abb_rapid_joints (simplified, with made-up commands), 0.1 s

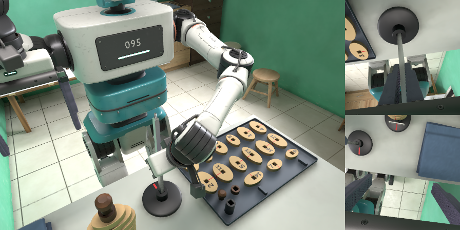R joints -9 120 37 125 -51 93 -131, 300 -290 357, 0 0 -100, 0 -100 0, 128. L joints 83 -4 -89 58 -65 104 65, 366 -54 166, -57 0 -82, -1 -100 0, 11. Torso joints 364. Base. Camera 750 -251 672, -68 42 -60, 54 84 -2
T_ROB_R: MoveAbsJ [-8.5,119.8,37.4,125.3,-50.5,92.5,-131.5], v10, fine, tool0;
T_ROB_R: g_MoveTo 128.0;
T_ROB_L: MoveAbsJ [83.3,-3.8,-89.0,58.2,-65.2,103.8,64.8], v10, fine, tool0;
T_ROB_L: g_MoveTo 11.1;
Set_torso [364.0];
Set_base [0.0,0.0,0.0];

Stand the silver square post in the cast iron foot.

T_ROB_L: MoveAbsJ [83.0,-3.8,-89.2,58.1,-65.4,103.6,64.6], v30, fine, tool0;
T_ROB_L: g_MoveTo 0.0;
Set_base [-0.1,0.0,0.0];
